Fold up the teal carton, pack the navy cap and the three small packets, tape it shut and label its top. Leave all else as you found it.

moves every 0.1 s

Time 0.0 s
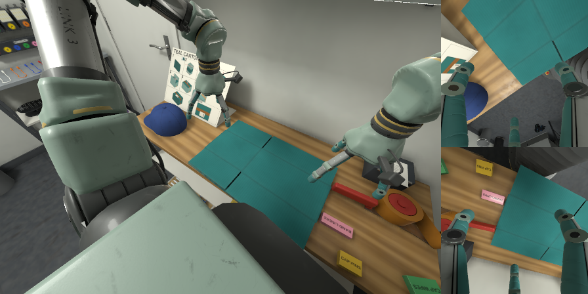C550 R578588300500600500433500574142t500418647i571541647m429541647e614536240 L493588364500600500567500426142t500582647i571459647m429459647e441492334 E547549

R500499498 L500498498
E490499
E466497
E432494
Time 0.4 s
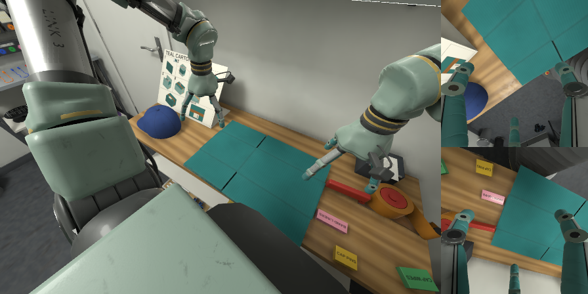C549 R572588306500600500428500569142t500418647i571541647m429541647e612536248 L483588363500600500573500431142t500582647i571459647m429459647e434492329 E543549

E399491
E377489
L500499499 E372488
E384489
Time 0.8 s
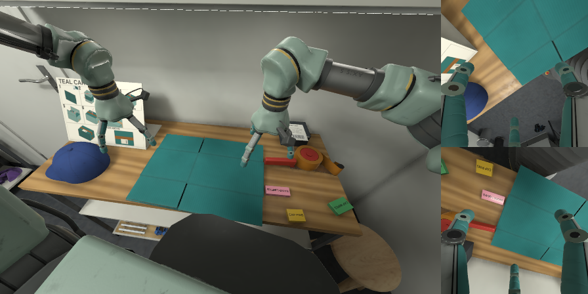C547 R533589329500600500405500532142t500418647i571541647m429541647e593537293 L428589344500600500595500468142t500582647i571459647m429459647e397493292 E518546

E412492
E448496
hold
hold
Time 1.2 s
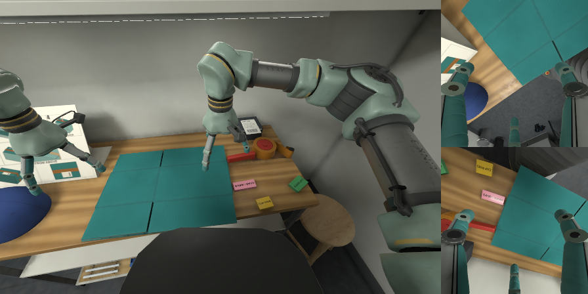C546 R501589334500600500400500502142t500418647i571541647m429541647e569537318 L396590317500600500600500498142t500582647i571459647m429459647e382493258 E500545

hold
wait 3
Lt500498501i499501501m501501501
Lt500476508i493503504m507504504
Lt500443510i473513509m525515509
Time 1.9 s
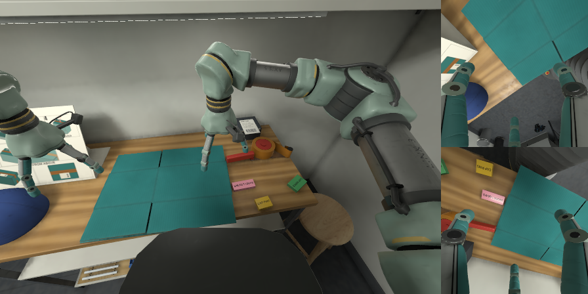C546 R500589334500600500400500502142t500418647i571541647m429541647e568537319 L396590316500600500600500498141t500575650i570460648m431460648e382493257 E500545

Lt500417498i454522509m543526509
Lt500413476i456522505m543525505
Lt500445477
Lm513508499
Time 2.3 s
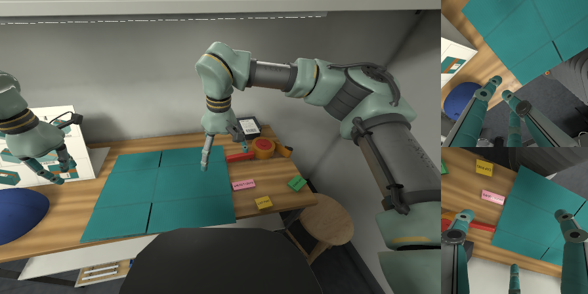C546 R500589334500600500400500502142t500418647i571541647m429541647e568537318 L396590316500600500600500498038t500476638i523482657m475486657e382493257 E500545

Lt500492494i492504499m507504499
Lt500501501i491505495m508505495
Lt500516510i492507482m509505482
Lt500523511i499505463m504501463
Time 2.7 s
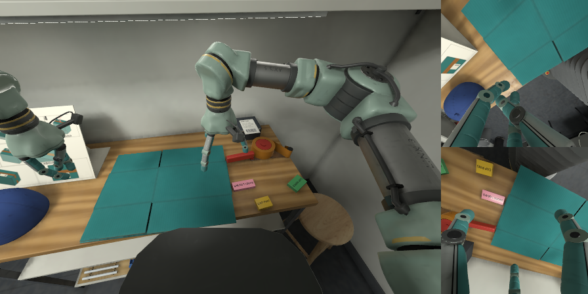C546 R500589334500600500400500502142t500418647i571541647m429541647e568537319 L396590316500600500600500498018t500475637i510491649m488494649e382493257 E500545

Lt500523509i506500459m496497459
Lt500517507i506496471m494495472
Lt500510505i501497488m500497488
Lt500506502i502498497m498498497
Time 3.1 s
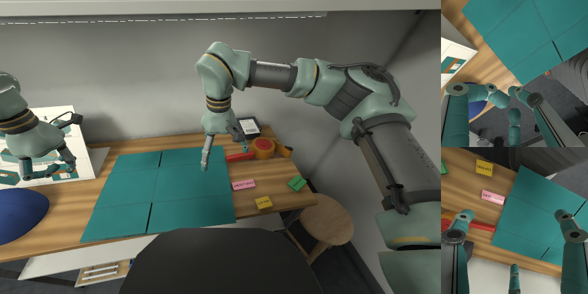C546 R500589334500600500400500502142t500418647i571541647m429541647e568537319 L396590316500600500600500498010t500496646i515491610m485491610e382493257 E500545

Li501499498m498499498
hold
L500498498500499500500i501500499
L498498497501496500500
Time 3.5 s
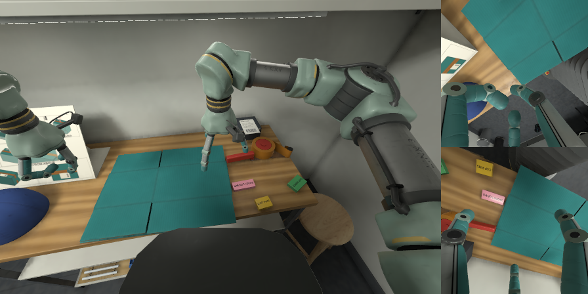C546 R500589334500600500400500502142t500418647i571541647m429541647e568537318 L396590316500600500600500498009t500500647i516490609m483490609e382493257 E500545

L496498496501492499500
L493498495502488499500e492506493
L490499494502484498500e489509490
L486499493503479497500e486511486
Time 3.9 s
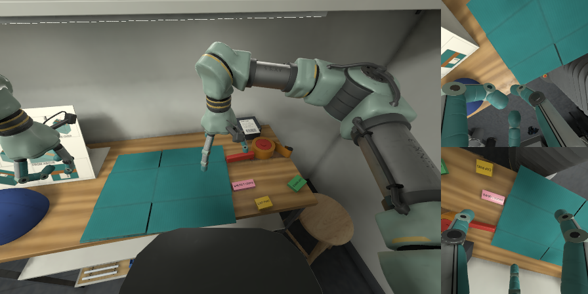C546 R500589334500600500400500502142t500418647i571541647m429541647e568537318 L394590315501600501600499507010t500500647i517490609m483490609e380495254 E500545

L484501492503475496500e484513483
L483501491503470495500e482516480
L482504489502467494500e480519479
L482506488502464492500e479523477
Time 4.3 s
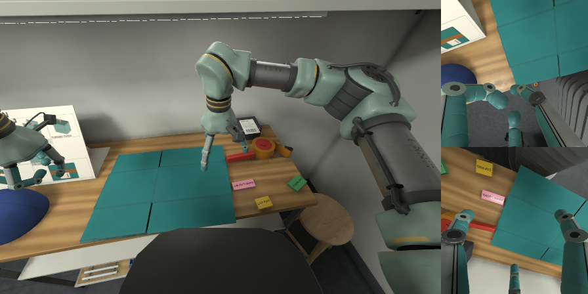C546 R500589334500600500400500502142t500418647i571541647m429541647e568537319 L388591313506600505592493538010t500500647i517490609m483490609e374499248 E500545

L483509488501461491500e478526476
L484512488500458489500e477530476
L487515489499456488500e476535476
L490518490498455486500e477538479
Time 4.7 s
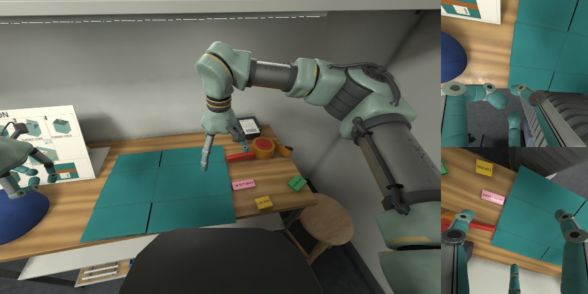C546 R500589334500600500400500502142t500418647i571541647m429541647e569537319 L383594310513599510566483574010t500500647i517490609m483490609e367507239 E500545

L494522491497454485500e478542482
L498525493495454484500e479546484
L503527496493454483500e480550488
L509529499491455482500e482551493
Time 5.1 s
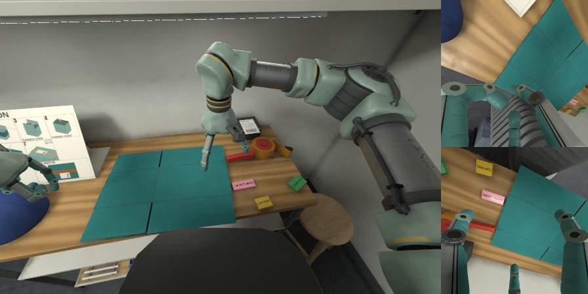C546 R500589334500600500400500502142t500418647i571541647m429541647e569537319 L381602308524596515519480596010t500500647i517490609m483490609e361521233 E500545

L514530503490456481500e484553498
L520530506488457481500e486555502
L525529510487459481500e488556506
L530528512485461481500e491555512
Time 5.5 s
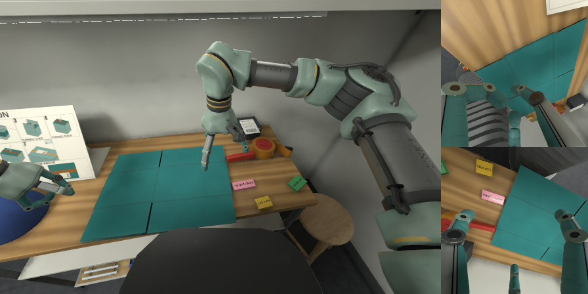C546 R500589334500600500400500502142t500418647i571541647m429541647e569537319 L387612310536592518470493595010t500500647i517490609m483490609e356537232 E500545

L533525515484464482500e494552518
R501499499 L537523517483466482500
L539520519482468484500
L541517520482471485500
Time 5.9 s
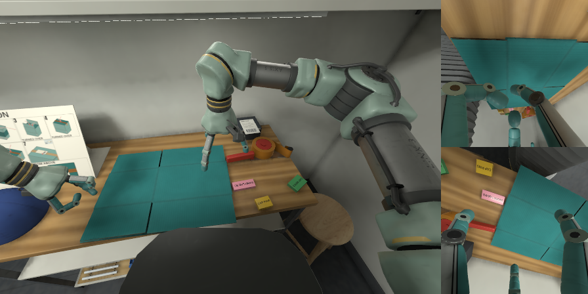C546 R500589334500600500400500502142t500418647i571541647m429541647e569537319 L398619315546587517438518576010t500500647i517490609m483490609e355552238 E500545

L541514520482473487500e503537531
L541511519482476488500e506532533
L541508519483478490500e507526533
L541506518483480491500e509523536
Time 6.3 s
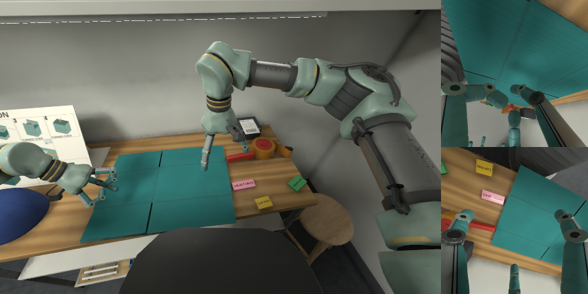C546 R500589334500600500400500502142t500418647i571541647m429541647e569537319 L410624321554583514424540551010t500500647i517490609m483490609e356562247 E500545

L538504517485482493500e509520532
L535502515486484495500e509516530
L531501513487487496500e509513528
L527500511489489497500e509511526
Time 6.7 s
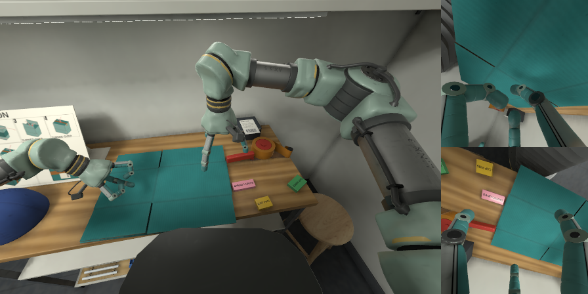C546 R500589334500600500400500502142t500418647i571541647m429541647e569537318 L421626326557582511420552530010t500500647i517490609m483490609e359568256 E500545

L524499510491490498500e508509522
L520498508493492498500e507506519
L516498506494494499500e506504516
L511498503496496499500
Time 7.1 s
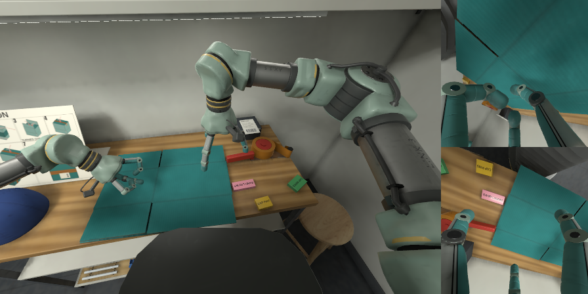C546 R500589334500600500400500502142t500418647i571541647m429541647e569537318 L428625329558581509419556517010t500500647i517490609m483490609e361569262 E500545

L507498501
hold
hold
hold
hold
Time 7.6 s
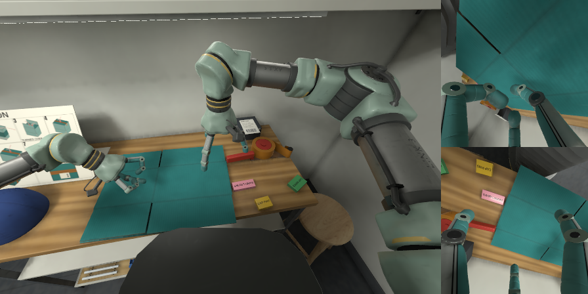C546 R500589334500600500400500502142t500418647i571541647m429541647e568537318 L429625329558581508419556514010t500500647i517490609m483490609e361570263 E500545

hold
hold
L502497498
hold
hold
L501498499
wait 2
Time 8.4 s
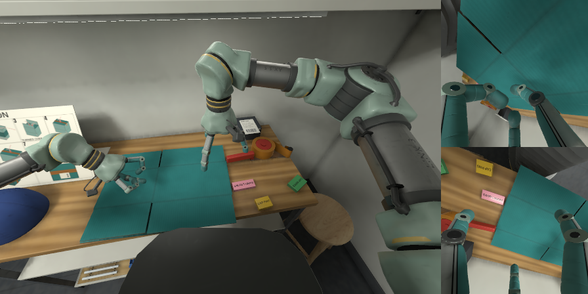C546 R500589334500600500400500502142t500418647i571541647m429541647e568537318 L430625329558581508419556514010t500500647i517490609m483490609e361570263 E500545

R507502497500500502500t500501500i499499500m501499500
R516507496500500505500t500509503i488493504m512493504 L501498499
R532515493501501510500t500503500i498499500m502499500 L501496499
R547523491501501515500t500509499i493496499m507496499 L502495499
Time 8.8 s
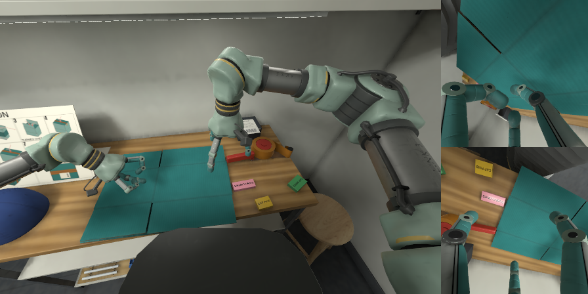C546 R505592333494600500400494502135t500424648i565537648m435537648e575541318 L430625329558581508419557514010t500500647i517490609m483490609e362570263 E500545

R559530488501501519500t500508498i495497498m505497498 L502494499
R566534487501501521500t500509499i493496499m507496499 L502494499
R569536486501502522500t500507500i492495499m508495499 L501494499499499500500
R570536485501502522500t500507500i491495499m509495499 L500493499
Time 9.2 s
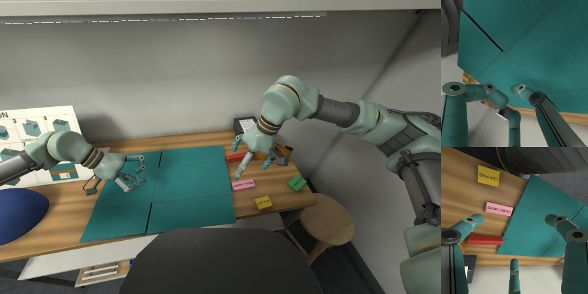C546 R524603329472596502404471503112t500435647i555532647m445532647e602557307 L430623329558581508419556514010t500500647i517490609m483490609e361569263 E500545

R570537485501502522500t500506500i490495500m510495500 L500493499
R571537485501501522500t500506500i489494500m511494500 L500493499
R571538486501501522500t500507500i489494500m511494500 L500493499
R571537486501501522500t500508500i490494500m510494500 L501494499
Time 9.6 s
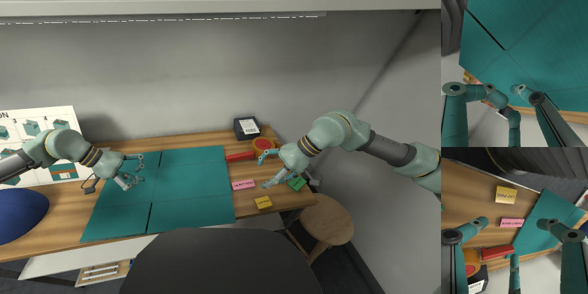C546 R542613325452588503412452504090t500442647i544526647m456526647e627571282 L429622329558581508419557513010t500500647i517490609m483490609e361569263 E500545

R568536487501502522500t500508500i490494500m510494500 L501494499
R564533488501502520500t500508500i490494500m510494500 L500495499
R551527490501502516500t500508500i490494500m510494500 L500495499
R538519493501501512500t500512500i490494500m510494500
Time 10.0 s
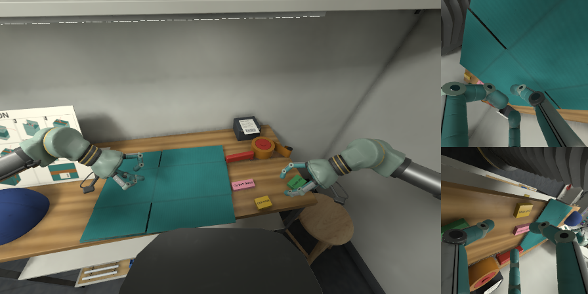C546 R563625321432574505427432505061t500454647i530518647m470518647e638573259 L429620329558581508419557513010t500500647i517490609m483490609e360568263 E500545

R521511496t500512500i490494500m510494500
R510504498t500512500i490494500m510494500
Rt500512500i490494500m510494500
R501499499t500512500i495497500m505497500
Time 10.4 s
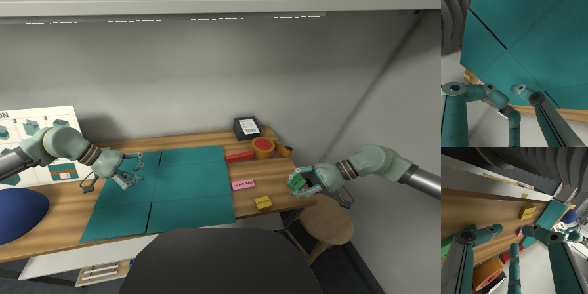C546 R567626320429570505430429504033t500470647i519511647m481511647e639573255 L429620329558581508419557513010t500500647i517490609m483490609e361568263 E500545

Rt500513500i496497500m504497500
Rt500506498i492495497m508495497
Rt500515493i478487488m522487488
Rt500504499i496498498m504498498
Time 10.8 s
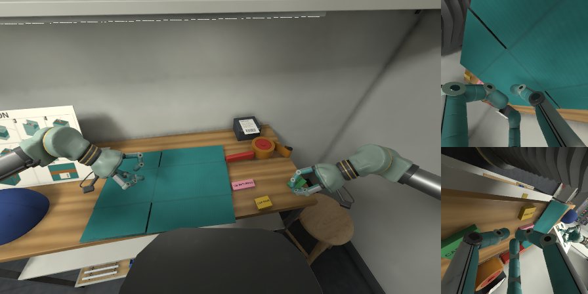C546 R567627320429571505430429505002t500485643i506502642m494502642e639573255 L429620329558581508419557513010t500500647i517490609m483490609e361568263 E500545

R500498498t500511496i490494494m510494494 L499499499
Rt500495504i509507505m491507505
hold
Rt500494503 L499499499
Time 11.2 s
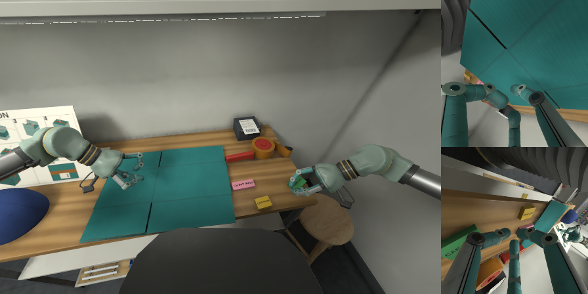C546 R567626320429571505430429505016t500483646i513508646m487508646e640573255 L429620329558581508419557513010t500500647i517490609m483490609e361568263 E500545

hold
hold
hold
B500504503
B499515511
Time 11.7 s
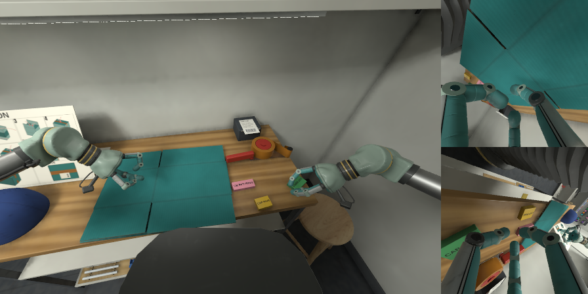C546 R567626320429570505430429505019t500482646i515509647m485509647e639573255 L429620329558581508418556513010t500500647i517490609m483490609e360568263 E500545

R498498499 B498531522
B497545531
B497553536
B497554537
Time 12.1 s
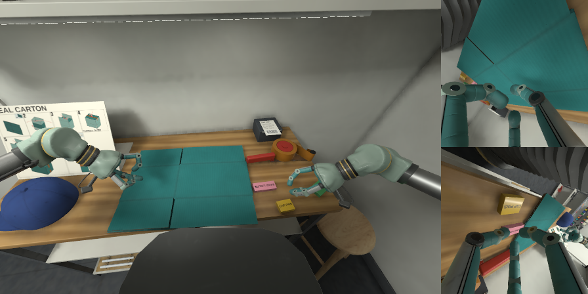C546 R566626320429571505430429504020t500482646i515509647m485509647e638573255 L428620329558581508419557513010t500500647i517490609m483490609e359568262 E500545

B497548534
B498537527
B499521516
R507501499
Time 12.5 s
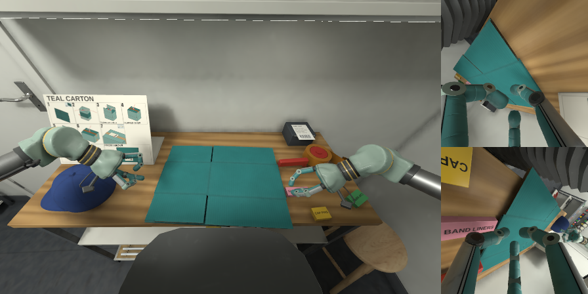C546 R569626320430571505429430505020t500482646i515509647m485509647e643573255 L431620329558581508419557513010t500500647i517490609m483490609e364568264 E500545

hold
hold
hold
L495501499500500500500
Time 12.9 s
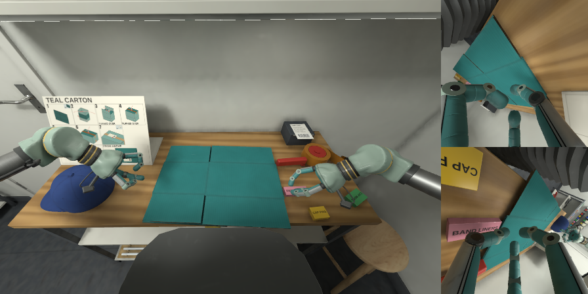C546 R566627320429570505430429505020t500482646i515509647m485509647e638573255 L429620329557581508418556513010t500500647i517490609m483490609e359568263 E500545

hold
hold
hold
hold
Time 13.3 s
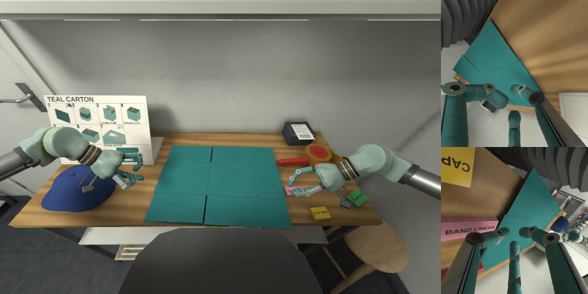C546 R567626320429571505429429504020t500482646i515509647m485509647e640573255 L429620330558581508418556513010t500500647i517490609m483490609e361568263 E500545

R503500499 L503517500
R504500498500501500500 L504533500501501500500
L504534500
L503522500
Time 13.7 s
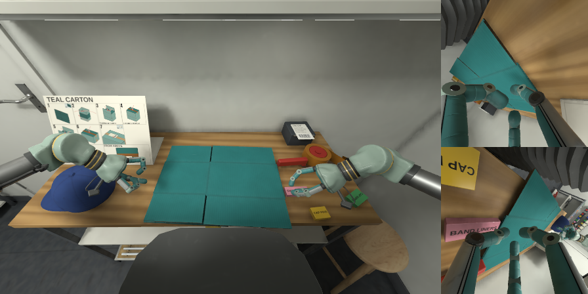C546 R568627320429571505430429505020t500482646i515509647m485509647e640573254 L430628330558581508419556514010t500500647i517490609m483490609e361571264 E500545

hold
hold
hold
hold
R500499504 L500499504
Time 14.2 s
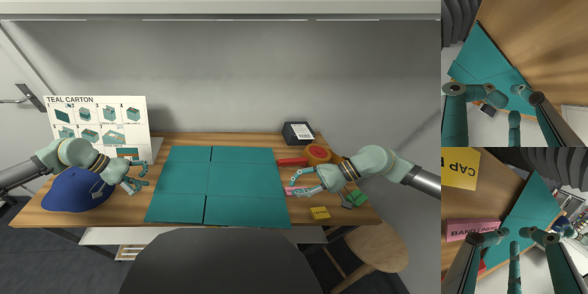C546 R568627320429571506430429505020t500482646i515509647m485509647e640572254 L430630330558581508419556514010t500500647i517490609m483490609e362572265 E500545

R500500510 L500500510
R500501522 L500502522
R500503533500499500500 L500504532
R501505543 L500506541499499500500
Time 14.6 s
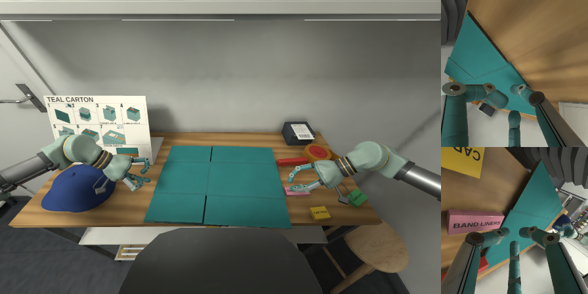C546 R568627325429571505430429505020t500482646i515509647m485509647e638575259 L430631336558581508419556514010t500500647i517490609m483490609e364574269 E500545

R500507545 L500509543
R499513536 L501515534
R498519523 L501520520
R498521510 L501521508501500500500
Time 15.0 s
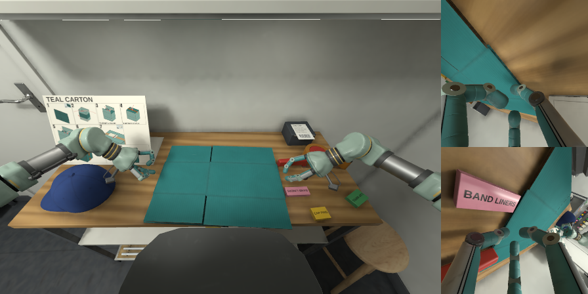C546 R568631337429570504430429505020t500482646i515509647m485509647e632580268 L431635347558581507419557513010t500500647i517490609m483490609e370578277 E500545

R499518503 L501518502
R499513500 L500513500
R499509499 L501508499
hold
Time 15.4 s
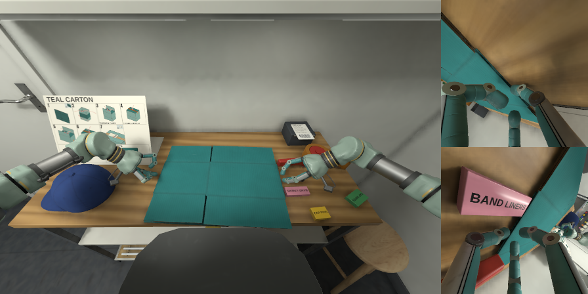C546 R568636338429571505430429505020t500482646i515509647m485509647e631582270 L431640348558581508419557514010t500500647i517490609m483490609e371580278 E500545

L500501499
L500500499
R500499499
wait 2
R499500499 L500500499
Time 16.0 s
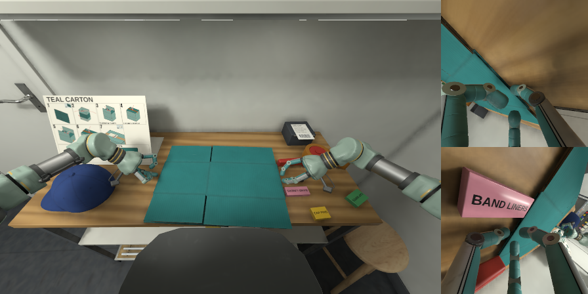C546 R568637339429571505430429505020t500482646i515509647m485509647e631583269 L431641348558581508419556514010t500500647i517490609m483490609e371581278 E500545

R498501500 L500502499
hold
R499501499
hold
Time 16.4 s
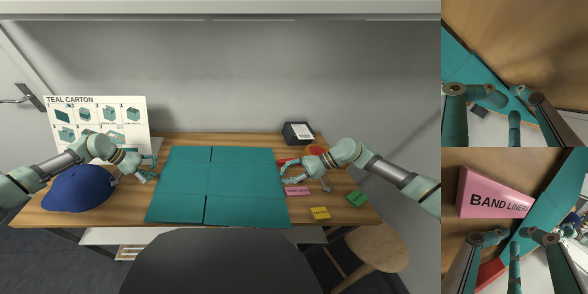C546 R567638339429571505430429505020t500482646i515509647m485509647e631583270 L431642348558581508419556514011t500499646i517490609m483490609e371581278 E500545

hold
Lt500502501
hold
R499498499 L501500499t500503502
R495499499 L506500498
R490499500 L510500498t500504502
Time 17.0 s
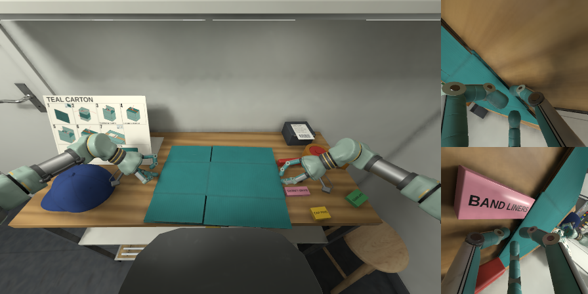C546 R567638339429571505430429505020t500482646i515509647m485509647e631583270 L431642348558581508419556514011t500499646i517490609m483490609e371581278 E500545

R485500500 L510500498
R482500500
R482499500 Lt500504502
R482497500
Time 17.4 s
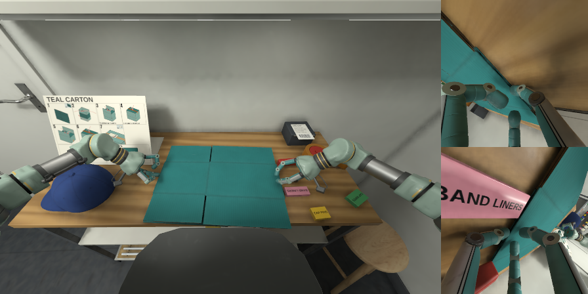C546 R562638339430571505429429505020t500481646i515509647m485509647e629584271 L433641348558581508419556514010t500499646i517490609m483490609e372581279 E500545

R484492500
R484486500t500502500 Lt500504502
R484480500
R485474500t500508498
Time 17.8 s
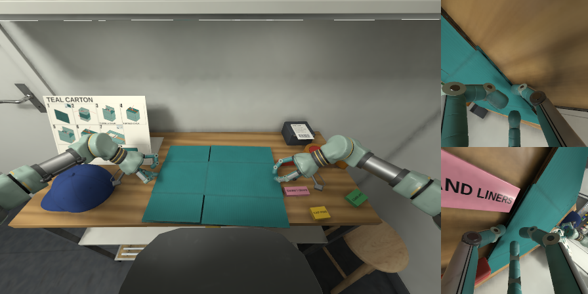C546 R559635340430572505429430505025t500473649i515509647m485509647e629583273 L432641348557582509418556514011t500502647i517490609m483490609e371581279 E500545

R485469499t500511497
R485465499t500514497 Lt500501501
R482460499t500515496 Lt500500501
R479457499t500517495 Lt500499501
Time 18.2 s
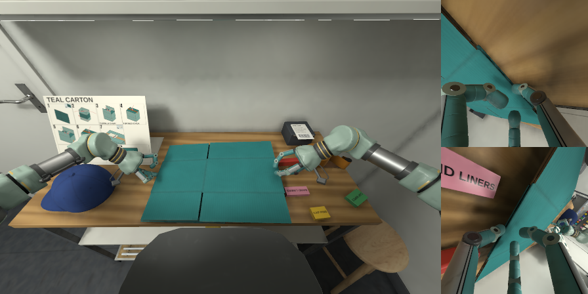C546 R557624340431572506428431505025t500473649i515509647m485509647e629579274 L431641348557582509418555513012t500503648i517490609m483490609e371581279 E500545

R475454499t500519494 Lt500498500
R472454499t500520493
R476465499t500517494 Lt500497499
Lt500497499
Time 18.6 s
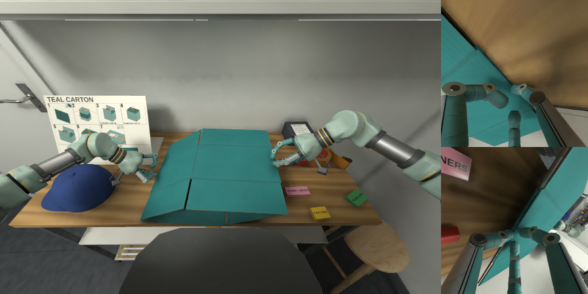C546 R552611340430572505429430505015t500490644i515510647m485510647e630575277 L432641348557582509418556513011t500501647i517490609m483490609e372581279 E500545

Rt500505499 Lt500497499
Rt500502500
Rt500500501i501498500
Rt500498501m499498500 Lt500497499
Rt500497501 L509502497
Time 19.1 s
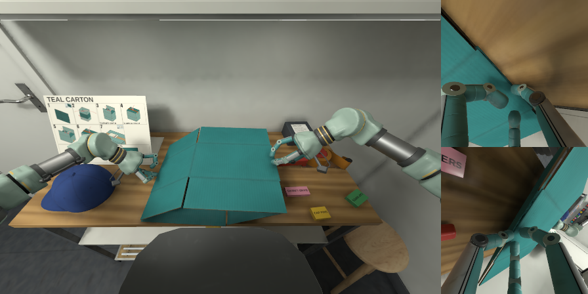C546 R551610340430571505429430505015t500490644i516509647m484509647e629574277 L432641348557582509418556513010t500501647i517490609m483490609e371581279 E500545

R497498499t500496502i500498500m500499500 L512502497
R499494499t500495502i499500500 L517502497
R502489500t500495502 L521502496499500499500t500496499
R503487500500499501500t500496502i500501500 L525502496
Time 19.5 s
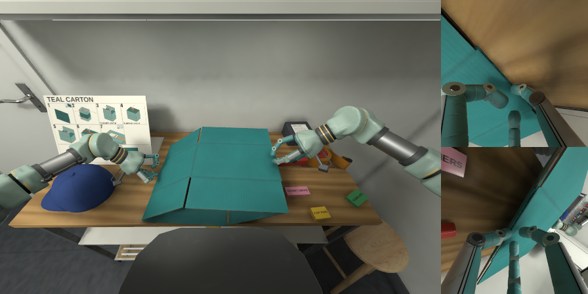C546 R552609340430571505429430505018t500485645i516508647m484508647e630574277 L433641348557582509418556513010t500501647i517490609m483490609e372581279 E500545

R503485500t500497502 L527502496
R502484500m500501500 L528502496t500496498
R501483500499498501500 L530502496500500499500
R500483501 L532502496
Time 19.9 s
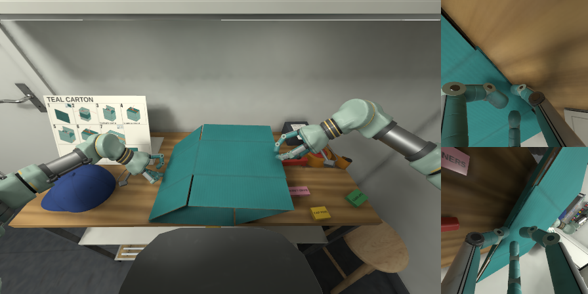C546 R554603341430571505429430505021t500481647i516509647m484509647e630571277 L439641348557582509418556512010t500501647i517490609m483490609e373582280 E500545

R499483501 L533501495
R499484501500499501500 L535502495t500495498
R498485501500499501500t500500501 L536502495500500499500
R497486501500498501500 L536502496t500495497
